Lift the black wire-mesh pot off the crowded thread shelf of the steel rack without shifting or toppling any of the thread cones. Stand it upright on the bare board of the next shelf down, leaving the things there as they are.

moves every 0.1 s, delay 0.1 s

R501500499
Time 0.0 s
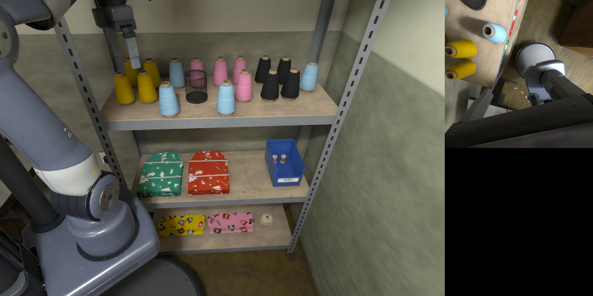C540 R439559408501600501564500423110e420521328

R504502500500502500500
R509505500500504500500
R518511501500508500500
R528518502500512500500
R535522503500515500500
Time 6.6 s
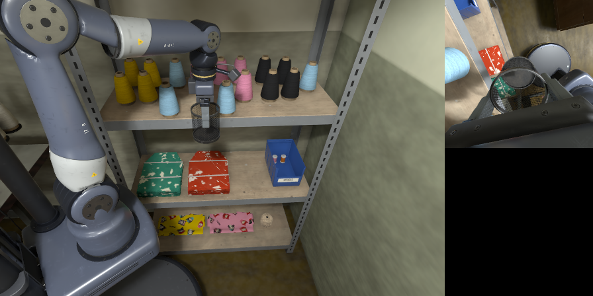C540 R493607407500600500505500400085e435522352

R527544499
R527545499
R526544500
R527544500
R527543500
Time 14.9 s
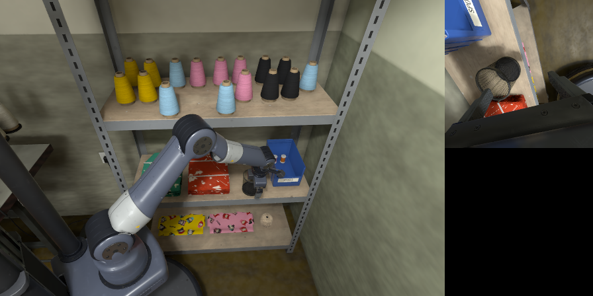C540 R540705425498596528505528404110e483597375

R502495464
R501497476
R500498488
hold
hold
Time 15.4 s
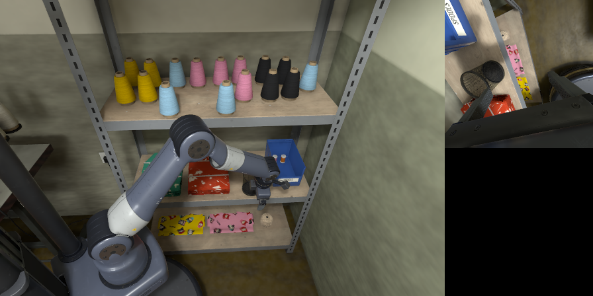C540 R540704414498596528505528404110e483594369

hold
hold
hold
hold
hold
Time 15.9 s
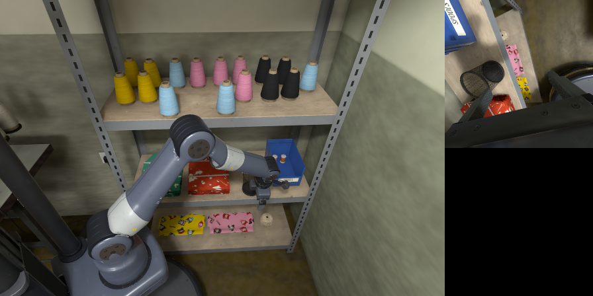C540 R540704414498596527505528404110e483594369

hold
hold
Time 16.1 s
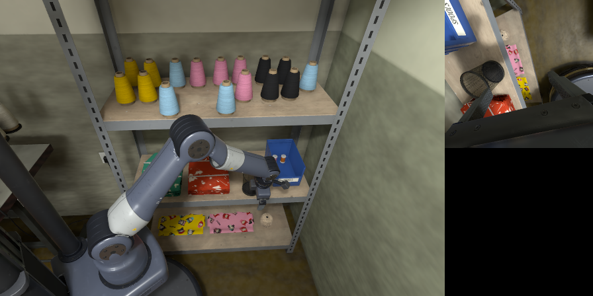C540 R540704414498596527505528404110e483594369

hold
hold
hold
hold
hold
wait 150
done
